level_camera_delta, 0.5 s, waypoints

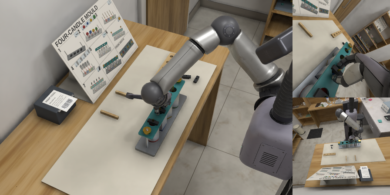R 52 945 847, 0 100 0, 46 0 89, 27, tips 13 19 104, 20 59 105, 6 59 105, -8 34 52. Base. Camera 1063, 0 72 69, 100 0 0

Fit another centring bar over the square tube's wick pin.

R500487500500500500477t501518496i499494499m499493498r500500501 B500500500
